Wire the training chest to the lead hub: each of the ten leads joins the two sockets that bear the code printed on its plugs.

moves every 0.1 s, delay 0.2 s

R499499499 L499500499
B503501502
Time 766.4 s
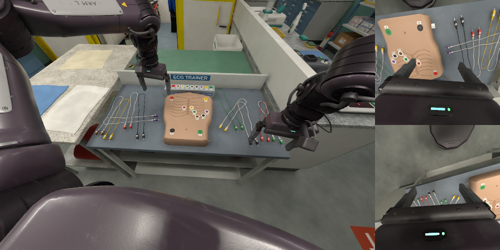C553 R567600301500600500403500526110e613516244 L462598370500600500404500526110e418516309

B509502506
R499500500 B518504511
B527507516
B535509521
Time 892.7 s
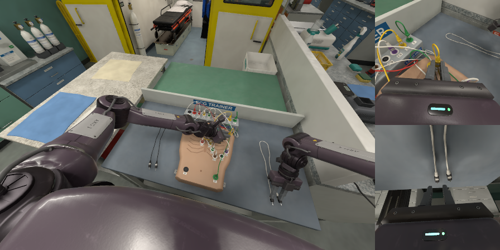C553 R601672268488582444598500480026e617562256 L557656347579558520525500403012e436579320

L499499504
hold
L498499500
hold
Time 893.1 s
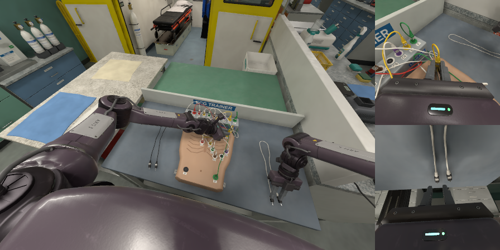C553 R601672268488582444598500480026e617562256 L557656350579557520525500403012e436579320

hold
L496500504
L493500510
L488500516
L485499519
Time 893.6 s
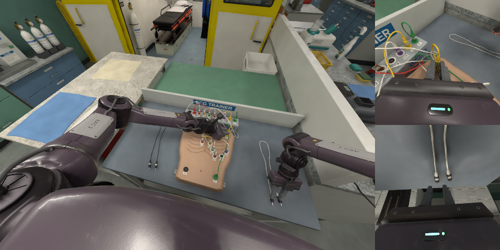C553 R601672268488582444598500480026e617562256 L555656353579557520525500403012e436579320

L485498517
L488496512
L490486505500497500500
L490475498500493500500
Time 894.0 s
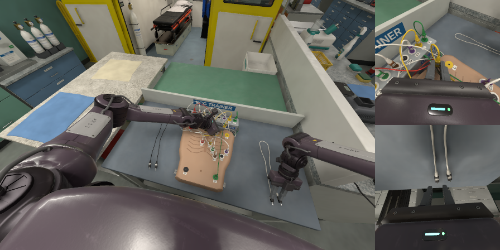C553 R601672268488582444598500480026e617562256 L550656360580557520525500403012e433577320

L485466492500489500500
L479463487500486500500
L476465482500484500500
L475470477500482500500
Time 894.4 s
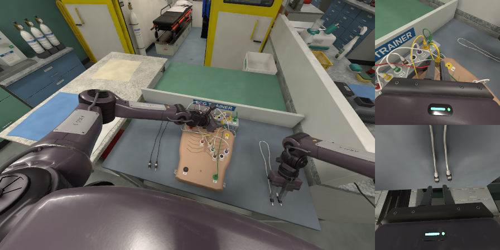C553 R601672268488582444598500480026e617562256 L544642357575557533540500408012e422572320

L478477472500482500500e484493496
L483484470500482500500
L492492471500482500500
L500497474500482501500
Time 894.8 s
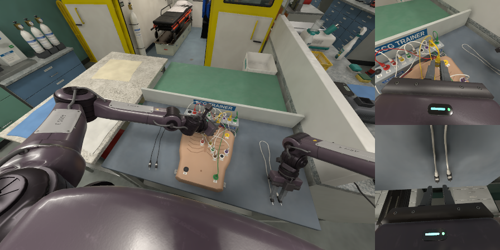C553 R601672268488582444598500480026e618562256 L535631346564557552563500423012e415569318

L505499481501483501500
L507500487501485500500
L504500493500491499500
L500500498500497500500
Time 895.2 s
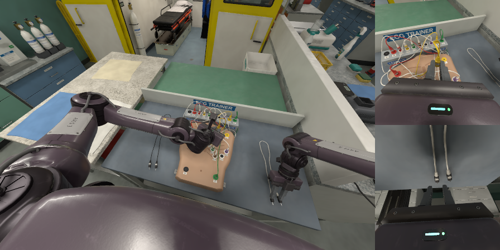C553 R601672268488582444598500480026e617562256 L536631337548557566581500441012e424577319

hold
hold
L511500495500498500500
L524501491500496500500
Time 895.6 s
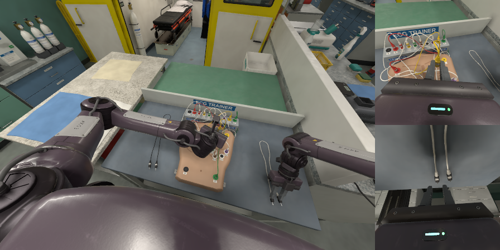C553 R601672268488582444598500480026e618562256 L536631337546558567582500443012e426579318

L535502489500497500500
L541503491
L540507498
L534512506500500499500
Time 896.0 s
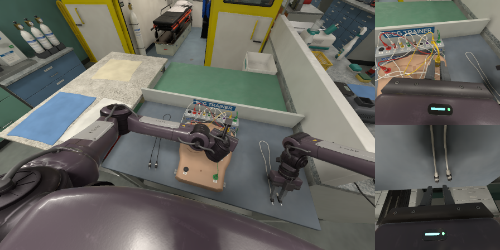C553 R601672268488582444598500480026e617562256 L551632333543558569585501447012e441587317

L522519515
L509524523
L496527527
L488527526
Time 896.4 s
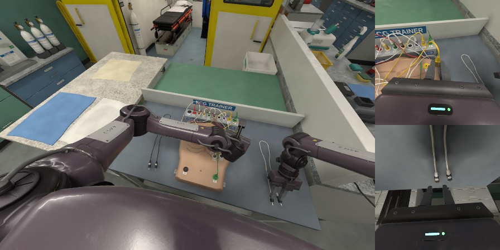C553 R600672268488582444598500480026e617562256 L562640340543558569585500447012e452585317

L486523521
L488517515
L492509508
L496503502
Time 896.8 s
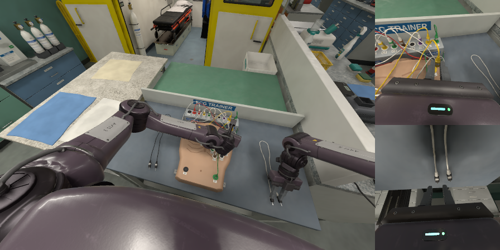C553 R601672268488582444598500480026e617562256 L558651349544557569585500447012e451582319

L498501499
hold
hold
hold
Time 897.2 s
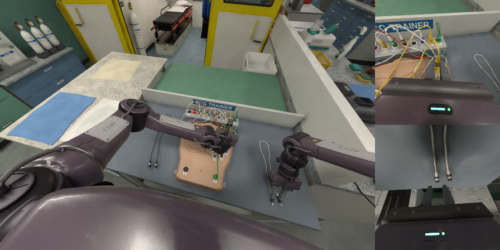C553 R601672268488582444598500480026e617562256 L557652350544557569585500447012e451582319

R498507499 L499506500
R498515499 L499513500
R498516499 L499514500
R499513499 L499510499
R499509499 L498509499
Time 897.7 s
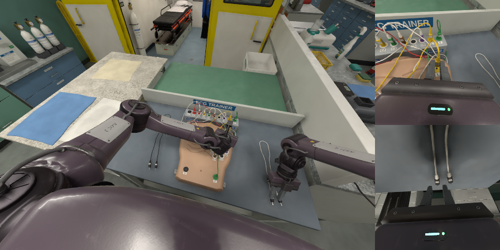C553 R600676268488582444598500480026e616565258 L557656350544558569585500447012e452583318

R499505499500500499474 L498510499
L498512499
R499500500500500500500 L499513499
L499515499
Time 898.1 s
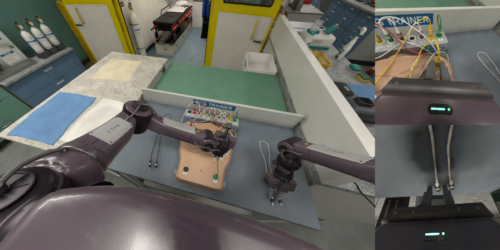C553 R601680268489582444598500480026e615567259 L557659351544557570585499447012e454584318

R500500501 L498516500
L498516500
hold
hold
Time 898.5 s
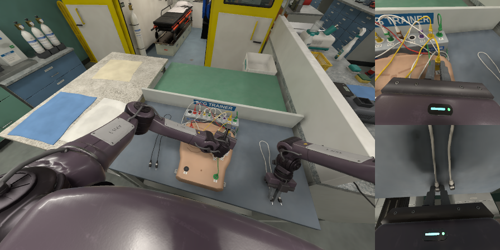C553 R601680269489582444598500480012e615568260 L558660351544556570585499447012e455584319

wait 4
R501500501
hold
hold
R500500501
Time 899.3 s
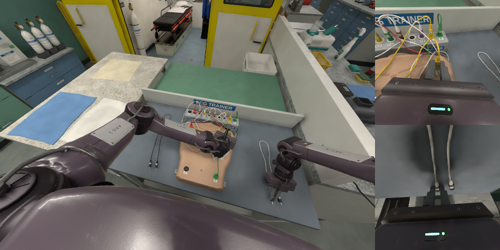C553 R602680269489582444598500480011e615568261 L558660351544556571585499447012e456584319

hold
L499514500
L499508500
L499501500
L499494500
L499487499
L499483499
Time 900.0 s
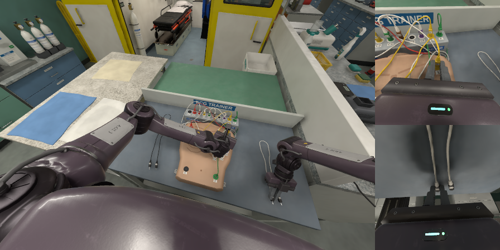C553 R601680269488582443598500480011e615567260 L557659350544557570585500447012e454584318

L500481499
L500479499
hold
hold
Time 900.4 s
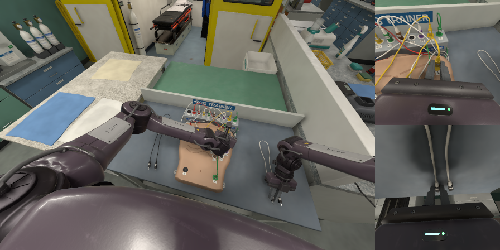C553 R601680268488582444598500480011e615567258 L557654350544558569585499447012e451582318

hold
hold
hold
hold
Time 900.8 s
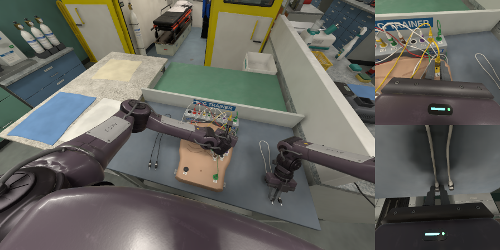C553 R601680268488582444598500480011e615567259 L557654350544557569585500447012e452583319

hold
L498503499
L498506500
L499507500
L499508499
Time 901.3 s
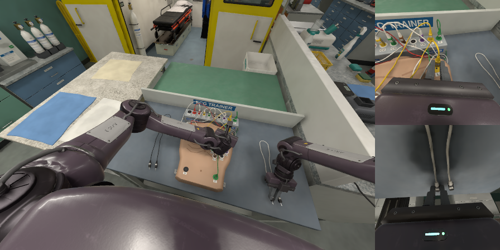C553 R601680268488582444598500480011e615567259 L557655350544558569585500447012e452583319

L499510499
L498511499
L498512499
L498514499
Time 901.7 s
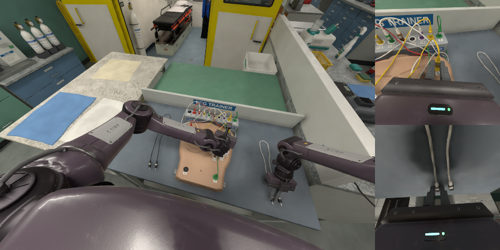C553 R601680269489582444598500480011e615567259 L557658350544557570585500447012e454583318

L498516499
L498519499
L498519499
L498520499
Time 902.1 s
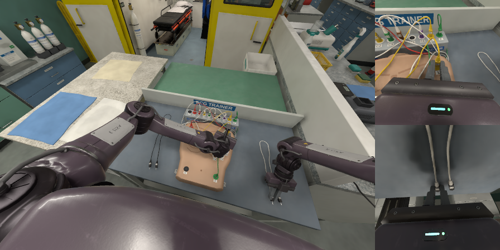C553 R601680269489582444598500480011e615568260 L558660351544555571585500447012e456584319

hold
hold
R499491503505499500500 L498510499497501502510
R497480504512497501500 L498501500
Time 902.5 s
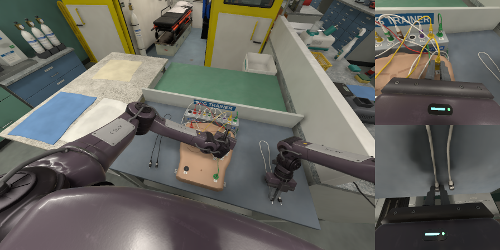C553 R602680269489582444598500480011e615568261 L558660351544555571585500448012e456584319

R494469505516496501500e523471461 L498500499
R490463505517495501500 L499499499499501501500
R486460508518495502500 L497499497
R483461510518495502500 L495498494499500500500
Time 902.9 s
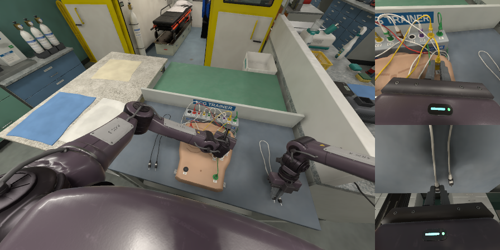C553 R599670270490591460599504485011e623556243 L557659350543557570585500447022e454584318

R480463513517495501500 L492493488495499501500
R478467516517495501500 L488487483490497503500
R476470519517495502500 L481477484486496504500
R474473520517495502500 L476470486485496504500
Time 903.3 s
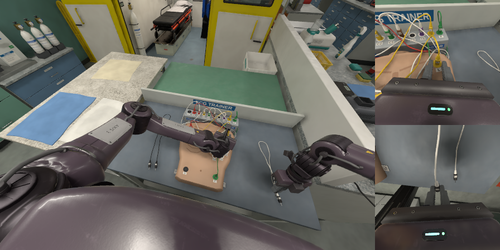C553 R592653276491598486599509495011e626552225 L555658347541562567585499448022e449586317

R474477520517496501500 L471471489486496504500
R474480520516496501500 L469476490486496504504
R478485516513497501500 L471484491488496504500e503527479
R484491512509498501500 L477493493491497503500e506519484
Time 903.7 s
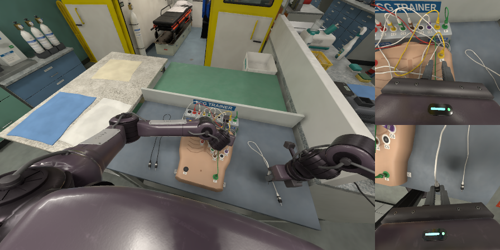C553 R581642285489599511599511504011e627552219 L544646341534577554589493454022e441598310

R487494510507498501500 L480498494493498502500e505510491
R486494510507498501500 L482499493494498502500e503502499
R486494510508498501500 L484497493495498502500e496475520
R482494513510497501500 L475500491492497503500e485453534
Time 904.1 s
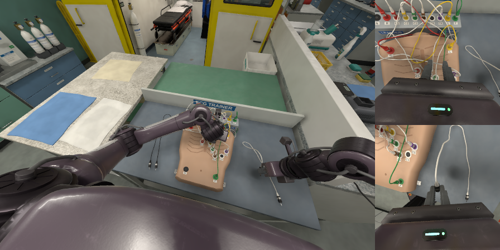C553 R574638291487596524599511509011e627552218 L534643338529585544590491458026e441604306

R474493520514496501500 L461507489487496505500e476452529
R467494525517495501500 L453510486484495505500e472463517
R465496526518495501500 L452509484483495505500e471472508
R466500527519495501500 L454510483483496505500e471474504
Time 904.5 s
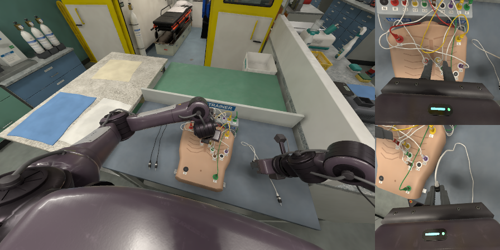C553 R565636299484590540598510517011e627553221 L521644334522592532593490464026e430586317

R466503527519495502500 L455510484483496505500e471474502
R469510525519495502500 L454510484484495505500e471473500
R473519521519495502500e496526518 L455510484484495504500e473472498
R481526514517496501500e494534512 L455511484483496504500e476473497
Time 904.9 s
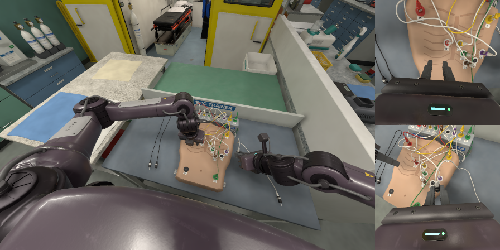C553 R551637311478575562596506526011e626557231 L501649327514599509596489474026e417574318

R491529507515497501500e493534509 L455512484483496505500e480477495
R497526503511498501500e494525508 L456515485484496505500e484482494
R499518500 L457518485484495504500e488485496
R499510499 L458521486484495504500e491493496
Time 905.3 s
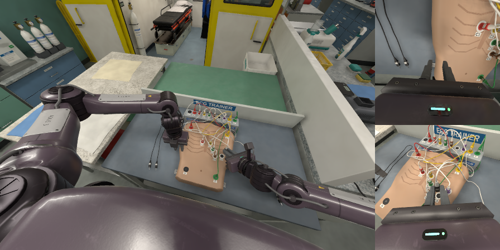C553 R544648317473559576595501532011e624570236 L482654320507599485598491483026e407564315

R499504499 L459523486484496505500e496503497
L462524486484496505500e501506500
L466523488484496505500e507506503
L473520491486496504500e511509505
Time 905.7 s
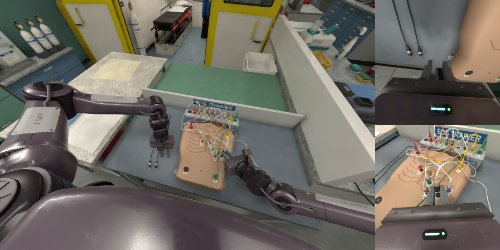C553 R544652317473557577594501533011e623572237 L464664314502592462600495492026e405563314

L481515493488496503500
L487509495492498503500
hold
hold
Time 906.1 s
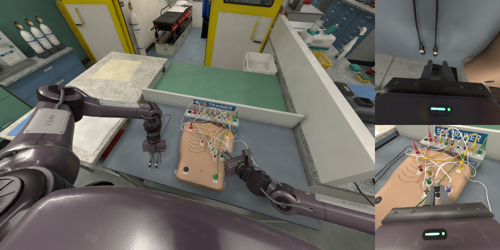C553 R544652317473557577594501533011e623572236 L453672311500583444600499499026e409567315

L499500499500500500500
hold
hold
hold
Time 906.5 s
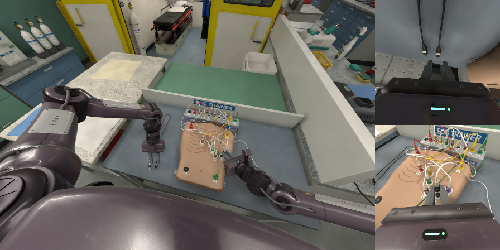C553 R544652317473557577594501533011e623572237 L453672310499582443600500498026e409567315

hold
R498499499
R497499498
hold
R499500499
hold
R499501499 L499501500
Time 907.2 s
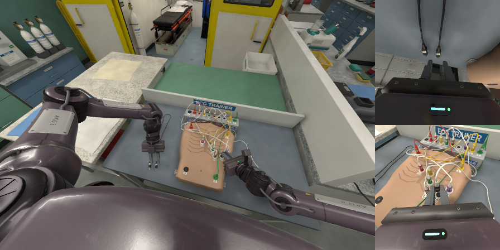C553 R544652317473557577594501533011e623572237 L453672310499582443600500498026e409567315

R499508500 L499508499
R499515500 L499515498
R499514500 L499516499
R498511499 L499513500
R499509499 L499510499
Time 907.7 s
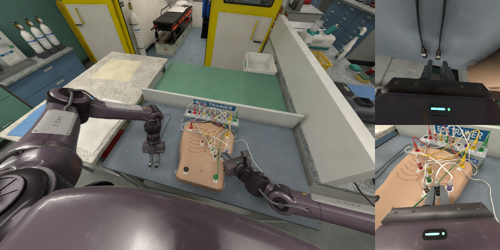C553 R544656317473557577594501533011e622575238 L453676310499582442600500498026e411570316

R498511499500499499500 L499506500500499499474
R498512499
R499512499
R499515499e497509500
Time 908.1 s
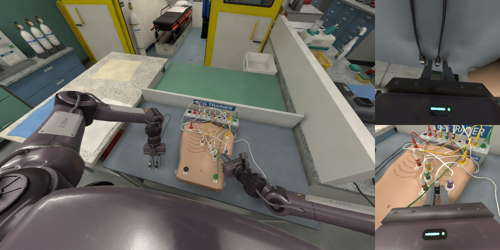C553 R544660317473556578594500533011e621577240 L453680311500582442600500499026e412572316

R499514500e497510498
R499513499
hold
hold
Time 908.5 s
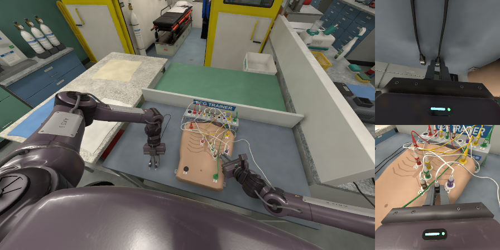C553 R544661318472555579594500533011e621579239 L453680311500582443600500499012e412572317

R499513499497500499500
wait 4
L500501501
hold
hold
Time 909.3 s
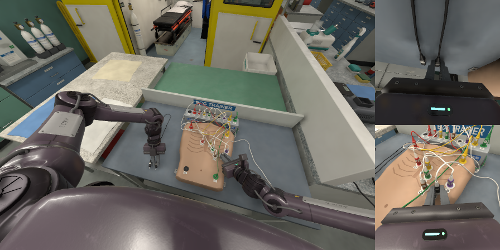C553 R544661318473555579594500533011e621579239 L453680311500582442600500499012e413572317

hold
R498507500497500499510 L500495501504504497500
R498501500 L502489500508507493500
R498500499 L502484499510509491500
L502482498510510490500
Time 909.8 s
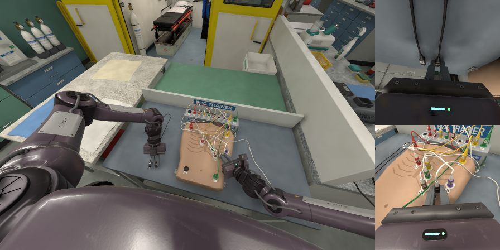C553 R544660317473556578595500533011e621578238 L453678311500584446600497495012e408569315

R499500497 L503481498510510489500
R501498494499500499500 L504481498511510489500
R504493488494500498500 L505481498511510489500
R506486483489501498500 L506481497511510490500
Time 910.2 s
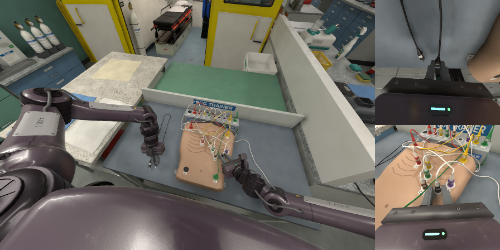C553 R544661316473557577594500533021e621578237 L455670310507591459596483479012e397563308

R509477483485502497500 L507482497511510490500
R511472484483502496500 L508483497511510489500
R516471485483502496500 L509484497510510489500
R521473485483502496504 L509484497510510490500
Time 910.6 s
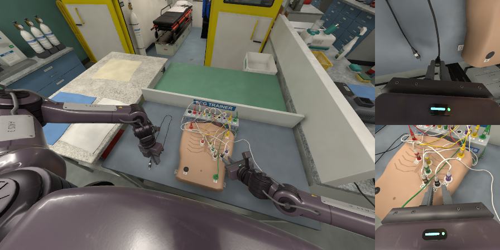C553 R548653310477571566595502531021e626567230 L458662310516595474588474460012e387559300

R527482482482502496500 L511485497511510490500
R532493479482503496500 L512485496511510489500
R533501478482503495500 L513486495511510489500
R533506478481503495500 L513487495511510489500
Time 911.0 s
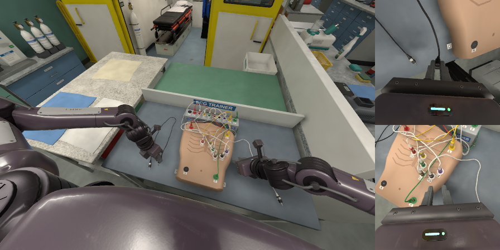C553 R558643302483587547596505527025e627558225 L464655308528595486576469442012e381557291

R532509478481503496500 L514488495511511489500
R531511478482502496500e500494507 L515489496511511489500
R532512478482502496500 L516491495511510489500
R532512479482502496500 L517492495511510489500
